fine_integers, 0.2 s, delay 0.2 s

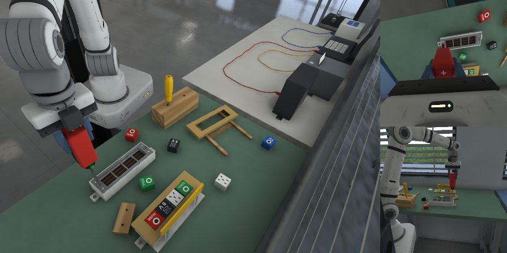R 355 -401 235, 0 1 -100, 30 95 1, 42. Camera 690 -591 631, -25 64 -72, 90 43 7
35503,-40055,23543,4718,31059,139,4174

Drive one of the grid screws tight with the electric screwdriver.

35294,-40111,23284,4718,31056,129,3177
